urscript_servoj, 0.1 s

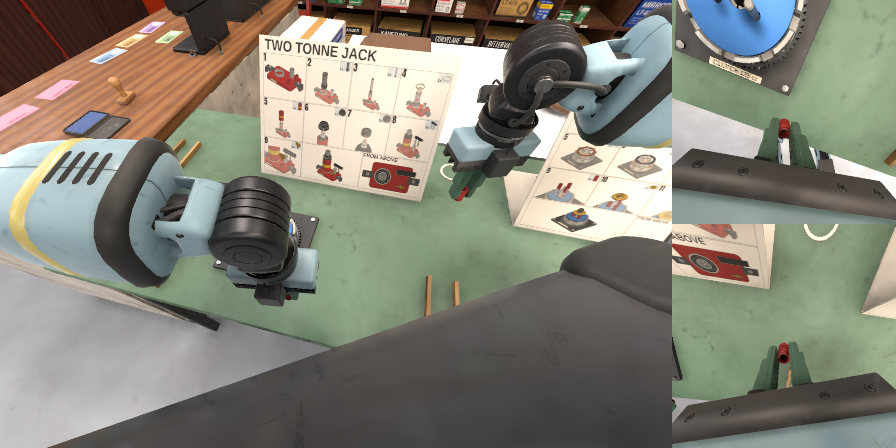R joints 130 71 -96 123 -86 91 -118, 421 -331 137, -1 0 -100, -17 -99 0, 15. L joints 127 15 -104 121 88 -77 83, 356 17 69, 1 1 -100, -37 -93 -1, 15. Torso joints 341. Base. Camera 203 -21 479, 53 -16 -83, -30 -95 0
servoj([2.2772, 1.2355, -1.6732, 2.1546, -1.5008, 1.5831, -2.0537]) # right
rq_move(219) # right
servoj([2.2206, 0.2694, -1.8065, 2.1100, 1.5382, -1.3525, 1.4535]) # left
rq_move(220) # left
set_torso([0.341])
set_base([0.000, 0.000, 0.0000])

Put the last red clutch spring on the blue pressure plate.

servoj([2.2761, 1.2356, -1.6740, 2.1547, -1.5018, 1.5822, -2.0536]) # right
rq_move(237) # right
servoj([2.2713, 0.2906, -1.7718, 2.0141, 1.6327, -1.3778, 1.4761]) # left
rq_move(238) # left
set_base([0.000, 0.000, -0.0001])
